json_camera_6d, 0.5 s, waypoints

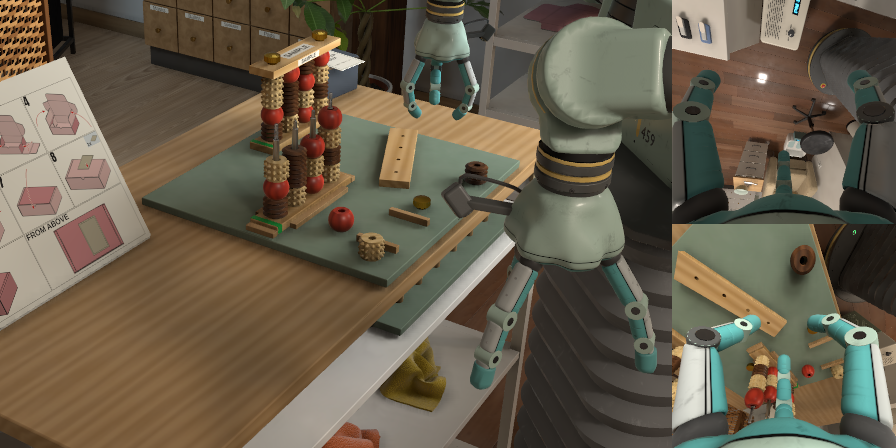R 166 -195 1773, -4 88 48, -1 48 -88, 60, tips 0 -38 147, 33 19 147, -33 19 146. L 181 97 917, -3 88 48, -19 -47 86, 142, tips 0 82 147, 71 -41 147, -71 -41 147. Base. Camera 826, 3 -88 -48
{"right": {"position": [0.166, -0.195, 1.773], "rotation": [0.999, 0.042, 0.007, -0.014, 0.476, -0.879], "gripper": 0.060, "thumb": [0.000, -0.038, 0.147], "index": [0.033, 0.019, 0.147], "middle": [-0.033, 0.019, 0.146]}, "left": {"position": [0.181, 0.097, 0.917], "rotation": [-0.981, 0.064, -0.184, -0.193, -0.474, 0.859], "gripper": 0.142, "thumb": [0.000, 0.082, 0.147], "index": [0.071, -0.041, 0.147], "middle": [-0.071, -0.041, 0.147]}, "base": [0.000, 0.000, 0.000]}

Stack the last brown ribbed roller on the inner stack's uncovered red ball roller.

{"right": {"position": [0.241, -0.125, 1.822], "rotation": [0.999, 0.039, 0.005, -0.014, 0.474, -0.880], "gripper": 0.060, "thumb": [0.000, -0.038, 0.147], "index": [0.033, 0.019, 0.147], "middle": [-0.033, 0.019, 0.147]}, "left": {"position": [0.181, 0.097, 0.917], "rotation": [-0.981, 0.065, -0.184, -0.193, -0.474, 0.859], "gripper": 0.142, "thumb": [0.000, 0.082, 0.147], "index": [0.071, -0.041, 0.147], "middle": [-0.071, -0.041, 0.147]}, "base": [0.000, 0.000, 0.000]}
